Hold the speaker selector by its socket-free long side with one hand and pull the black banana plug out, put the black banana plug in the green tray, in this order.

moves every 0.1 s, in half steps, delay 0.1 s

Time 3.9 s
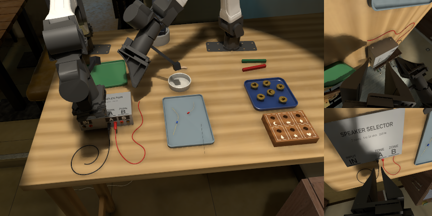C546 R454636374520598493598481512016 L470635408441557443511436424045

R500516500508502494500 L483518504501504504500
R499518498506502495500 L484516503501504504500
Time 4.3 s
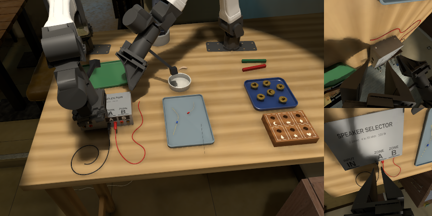C546 R454638374523597497597477510016 L467637408438555444511436424045

hold
hold
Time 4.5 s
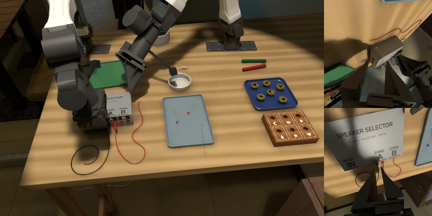C546 R454639374523597497597477510016 L467638408438555444511436424045

R500510500 L485500492500502503500
R499514498 L475496477498500504500
R499516498 L468506472498500504500
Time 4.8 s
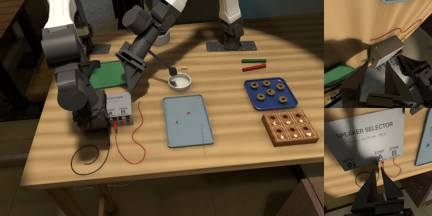C546 R455639374523597497597477510016 L467638407438555444512436424045

R502518499 L471516472498500504500
R500518497503502500500 L481524477
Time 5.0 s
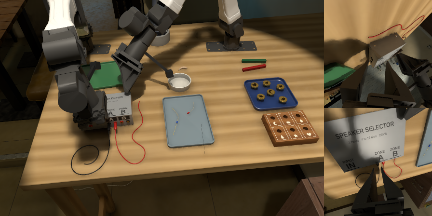C546 R455640374523597497597477510016 L463638404437553444513435425045

R502516499 L488522486
R500514497 L496520495502500499500
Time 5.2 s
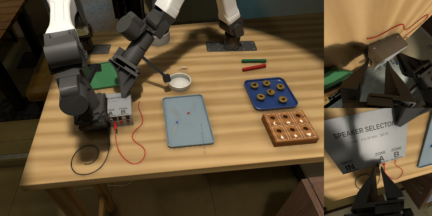C546 R455642374523597498597478510016 L462640402437553444513435425045

R499516498 L505532503506500492500
R500514500 L517552511511502485500
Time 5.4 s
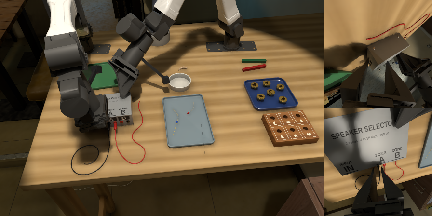C546 R455643374523597498597478509016 L461641402436552443514435425045

R501510502 L532576520518502477497
R499502498 L544602534524500469500
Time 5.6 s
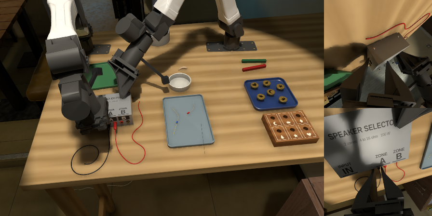C546 R455645374523597498597478509016 L461641402436552443513435425045

L558622540529500463500
L562628539532500460497
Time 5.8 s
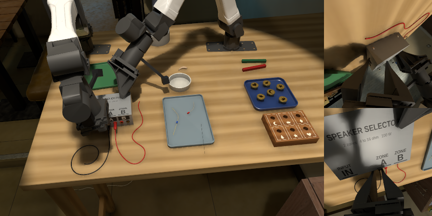C546 R455646374523597499597478509016 L460641403436552444513435425043

hold
L563628541
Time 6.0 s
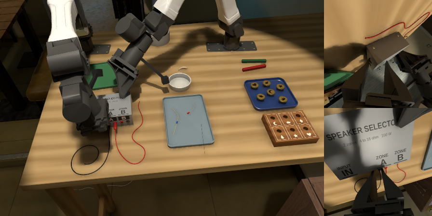C546 R455646374523597499597478509016 L460641402436553444513436425040

R502494499
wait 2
R502500496
R503504495497500500500
R505510493496502501500
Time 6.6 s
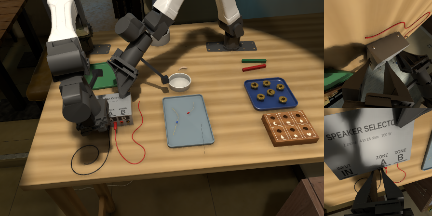C546 R455646374523597499597478509016 L460641402436553444512436425040

R505514493
R505510496
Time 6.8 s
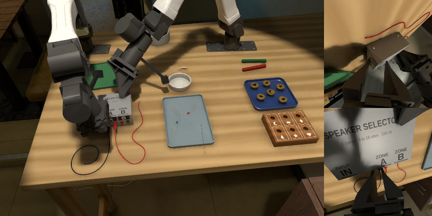C546 R455647373522597497597478509016 L460641402436553444512436425040

R503504495
hold
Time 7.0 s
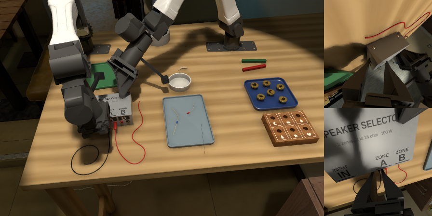C546 R456649373522597497597478509016 L460641402436553444512436425040

R502502496498500501500
hold
